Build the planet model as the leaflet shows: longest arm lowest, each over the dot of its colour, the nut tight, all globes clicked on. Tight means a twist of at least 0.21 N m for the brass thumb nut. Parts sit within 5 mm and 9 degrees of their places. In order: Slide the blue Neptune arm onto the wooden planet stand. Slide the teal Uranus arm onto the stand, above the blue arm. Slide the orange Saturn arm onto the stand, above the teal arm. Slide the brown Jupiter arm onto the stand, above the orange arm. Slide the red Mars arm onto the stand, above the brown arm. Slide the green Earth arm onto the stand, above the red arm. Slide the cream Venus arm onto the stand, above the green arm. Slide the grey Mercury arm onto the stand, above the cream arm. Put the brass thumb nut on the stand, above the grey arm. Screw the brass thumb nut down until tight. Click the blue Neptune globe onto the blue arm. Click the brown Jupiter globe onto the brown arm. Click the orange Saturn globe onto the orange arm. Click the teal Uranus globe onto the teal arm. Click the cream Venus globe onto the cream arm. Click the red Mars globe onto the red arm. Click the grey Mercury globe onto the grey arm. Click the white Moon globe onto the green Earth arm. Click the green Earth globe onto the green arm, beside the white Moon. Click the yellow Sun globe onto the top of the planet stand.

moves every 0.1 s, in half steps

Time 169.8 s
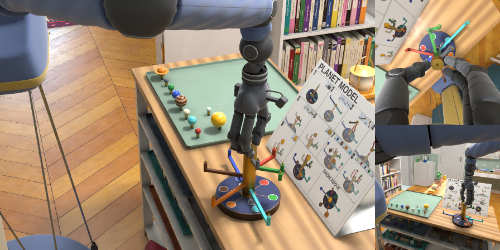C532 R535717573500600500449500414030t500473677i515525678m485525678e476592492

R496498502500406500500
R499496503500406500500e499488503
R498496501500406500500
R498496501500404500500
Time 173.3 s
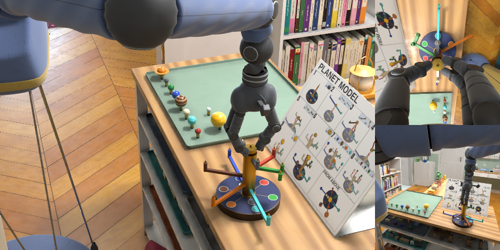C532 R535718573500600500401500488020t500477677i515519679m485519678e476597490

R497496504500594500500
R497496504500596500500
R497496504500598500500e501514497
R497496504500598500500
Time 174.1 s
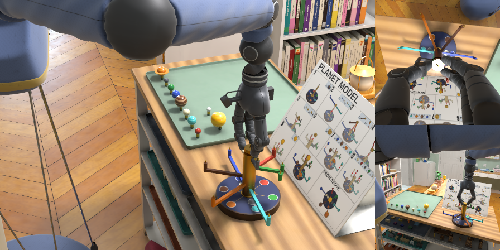C532 R535718573500600500476500597020t500476677i515518678m485519678e476600490

R497496504502594499500
R497496504501594497500e496510495
R499496503499594498500
R500496504500594500500
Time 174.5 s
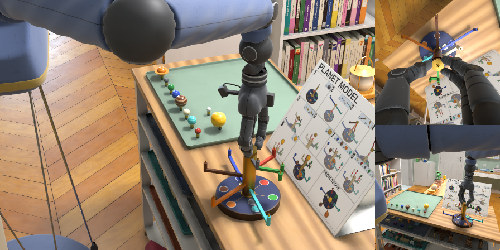C532 R535718573500600500544500590020t500476677i515518678m485519678e475602489

R499496503500594500500e497510495
R497496504500592500500
R497496504500594500500e499508498
R499496503499594498500
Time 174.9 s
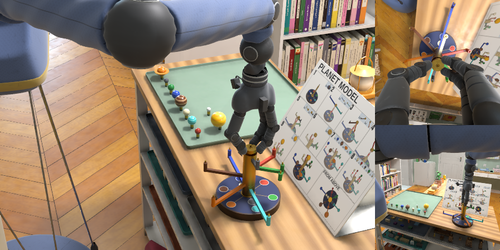C532 R535718573499600500592501539020t500476677i515518678m485518678e475604489

R497496504499592498500
R497496504501594497500e496506497
R498496501502570499500
R498496501500530500500
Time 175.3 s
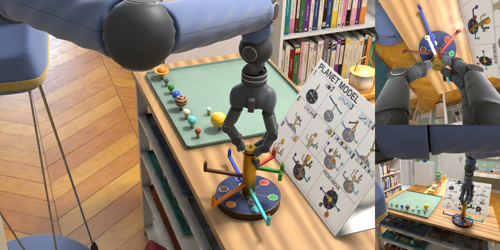C532 R535718573500600500597500477020t500476677i515518678m485519678e475605488

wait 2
Rt500507498i500495498m500497499
Rt500502499i500498499m500499499
Rt500499500i500501500m500501500
Rt500498500i500502500m500502500
Rt500497500i500504500m500504500
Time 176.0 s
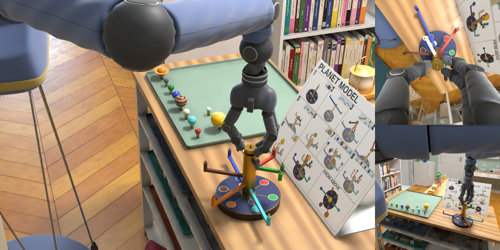C532 R535718573500600500597500474024t500474677i515520679m485520678e475605488

R497496504t500497500i500504500m500504500
Rt500497500
Rt500500499i500504500m500503501
R498496501500498500500m500502500
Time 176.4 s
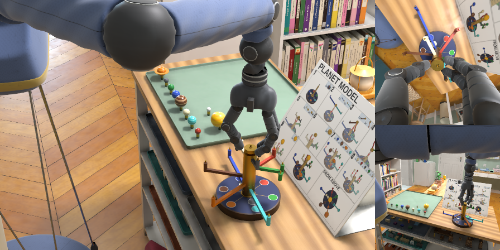C532 R535718573500600500597500475030t500472677i515524679m485524678e475605489

R498494501500486500500m500502500e497486499
R497492504500466500500t500501500e499472503
R497490504500438500500e503482505
R497494504500416500500e501490502
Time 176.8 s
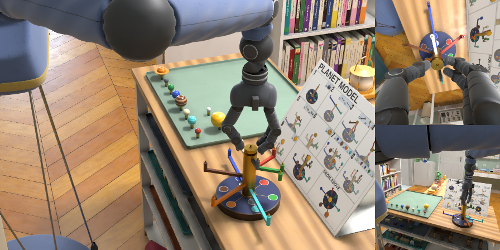C532 R535717573500600500600500509030t500473676i515526679m485525678e475601489

R498498501500406500500
R498498501500404500500
R498496501500404500500e502494504
R496496502500406500500
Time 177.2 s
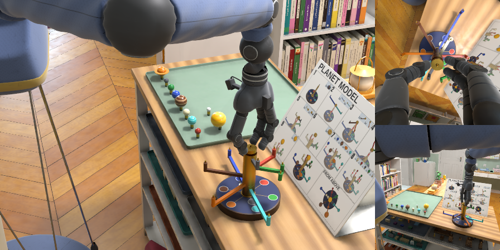C532 R535718573500600500576500566030t500473676i515526679m485525678e475599490

R497496504500404500500e502494504
R496498502500404500500
R499496503500404500500e502492504
R498496501500404500500
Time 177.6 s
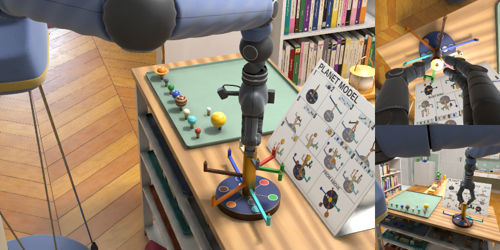C532 R535717573500600500504500600030t500473676i515526679m485525678e475597490

R498496501500404500500e503492505
R496498502500404500500
R496496502500404500500
R498496501500406500500
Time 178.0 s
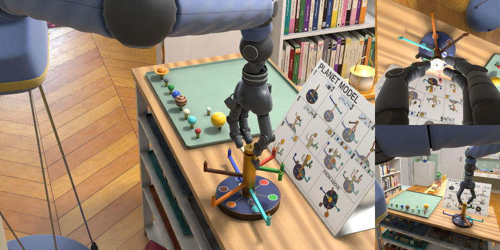C532 R535718573500600500444499583030t500473676i515526679m485525678e475596491

R498496501500408500500
R497496504499408498500
R497496504499408498500
R498496501500406500500e503494505
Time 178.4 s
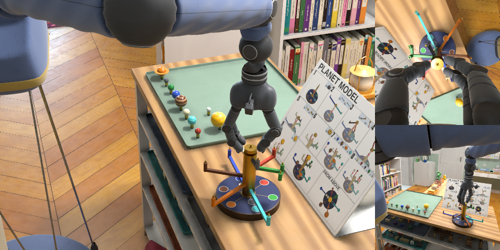C532 R535717573500600500402500519030t500473676i515526679m485525678e475595491

R498498501500404500500
R496496502500404500500e503492505
R496498502500406500500
R499496503500404500500e503490505
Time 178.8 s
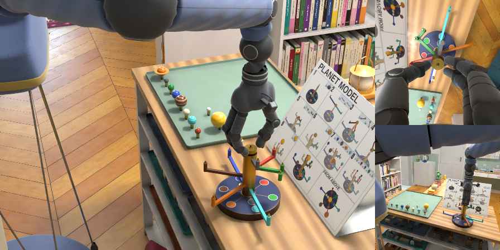C532 R535718573500600500414500450030t500473676i515526679m485525678e476593491

R498498501500404500500
R496496502500406500500e499488503
R496496502500404500500
R498496501500404500500
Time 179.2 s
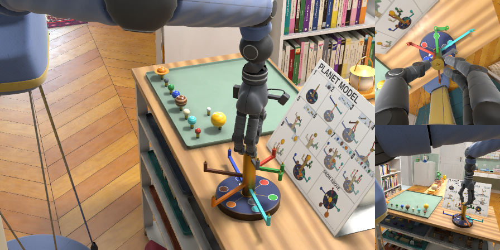C532 R535717573500600500469500405030t500473676i515526679m485525678e476590493

R498496501500404500500e502492504
R498498501500406500500
R497496504500406500500
R496496502500404500500e499490503
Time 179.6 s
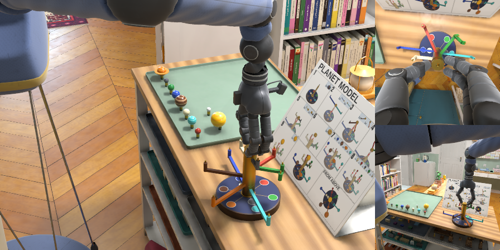C532 R535717573500600500539500408030t500473676i515526679m485525678e476588493

R498496501500412500500
R498500501500436500500e502510499
R497504504500462500500
R496504502500482500500
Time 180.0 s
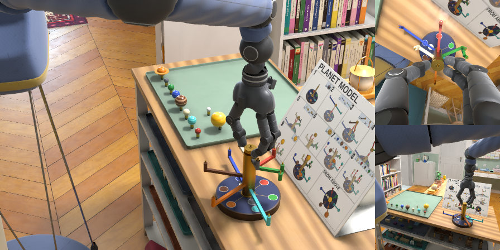C532 R535718573500600500573500432030t500473676i515526679m485525678e477587494

hold
hold
Rt500501500i500497499m500499500
Rt500505500i500494499m500496500
hold
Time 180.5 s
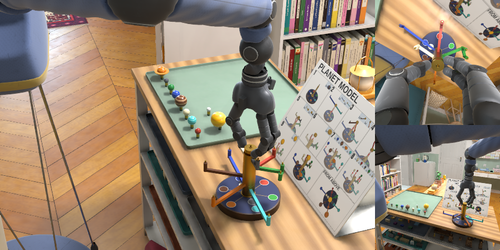C532 R535718573500600500574500432026t500474677i515522678m485523678e477588494

Rt500499500i500495500m500496500
Ri500496500m500496500
Ri500501500m500495500
Rm500499500
Rt500504499i500497499m500499499
Rt500508498i500494498m500496498
Rt500506499i500495499m500497499
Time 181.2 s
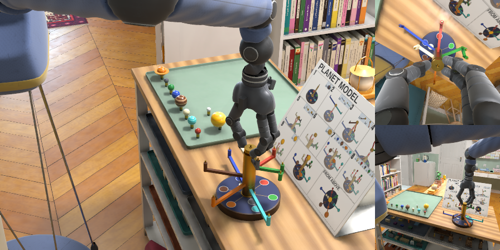C532 R535719573500600500574500432023t500475676i515520678m485520678e477588494

hold
R498496501500528500500t500505499i500495499m500496499
R498496501500568500500t500506498m500495498
R498496501499590498500m500494498e501516497
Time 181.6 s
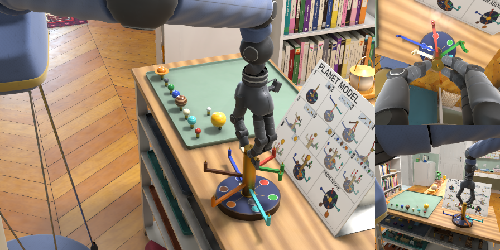C532 R535718573500600500548500412023t500475677i515519678m485520678e476589493

R496496502499596498500t500508497i500495498m500494498
R497496504500596500500t500509497i500494498m500494498
R496496502500596500500m500493498e497510495
R496496502500596500500
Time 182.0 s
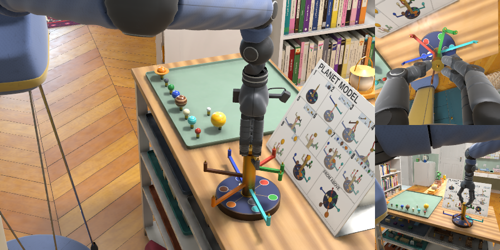C532 R535718573500600500487500401022t500475676i515518678m485520678e476591492

R496496502499596498500
R496496502499594498500e497514495
R497496504500594500500
R497496504500596500500
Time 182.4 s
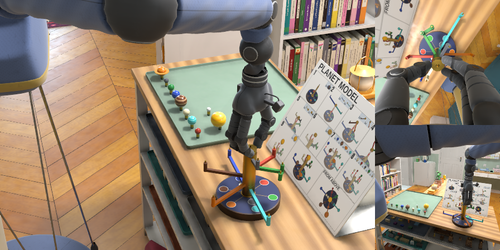C532 R535718573500600500419500441022t500475676i515518678m485520678e476594491

R497496504500596500500e501514497
R497496504500594500500
R497496504500596500500e497508495
R497496504499596498500
